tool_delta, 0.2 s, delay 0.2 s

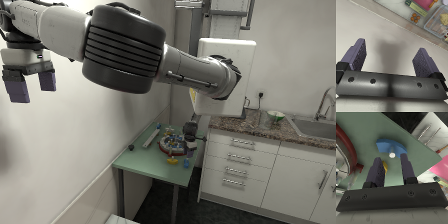R 165 666 1013, 0 100 0, 41 0 -91, 34. L -327 145 466, 0 100 0, -3 0 -100, 94. Base. Camera 1572, 2 36 93, 100 -6 0

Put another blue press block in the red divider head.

R499501542500500500466 L500500500 B500500500
